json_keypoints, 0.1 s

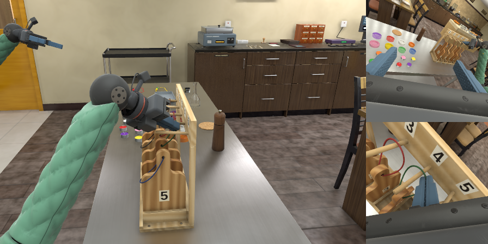R 625 -766 278, 78 -24 -57, 13 -84 53, 1. L 780 89 410, 35 -91 -20, -87 -40 29, 110. Camera 69 -1226 583, 73 57 -38, 61 -79 1
{"right": {"points": [531.2, -736.9, 346.6, 624.0, -757.0, 272.4, 626.6, -774.5, 283.3]}, "left": {"points": [737.6, 198.4, 434.2, 723.4, 62.8, 429.0, 836.2, 114.7, 390.7]}}

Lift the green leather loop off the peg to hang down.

{"right": {"points": [527.5, -734.0, 347.3, 620.4, -754.5, 273.5, 622.9, -771.3, 284.1]}, "left": {"points": [737.7, 198.4, 433.8, 723.5, 62.7, 428.8, 836.4, 114.7, 390.6]}}
